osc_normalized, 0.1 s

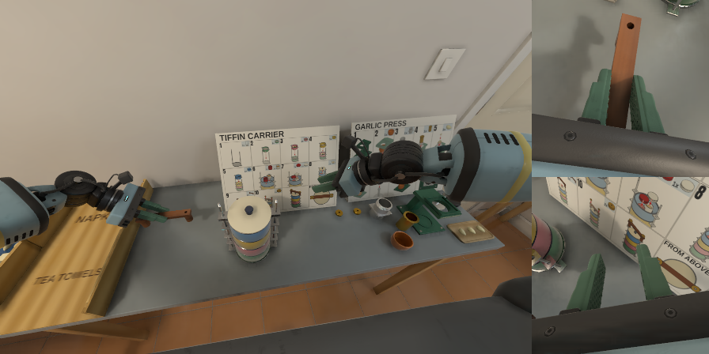R 516 -217 178, 44 53 -73, 77 -64 0, 34. L 524 267 97, 1 -72 -70, -100 -2 1, 21. Base. Head -7 45. Camera 179 -10 568, 70 -9 -71, -13 -99 0

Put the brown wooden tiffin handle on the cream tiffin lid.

[0.000, 0.000, 0.000, 0.000, 0.000, 0.000, 0.37, -0.023, -0.085, 0.108, 0.000, 0.000, 0.000, 1.00, 0.000, 0.000, 0.000, 0.000, 0.000]
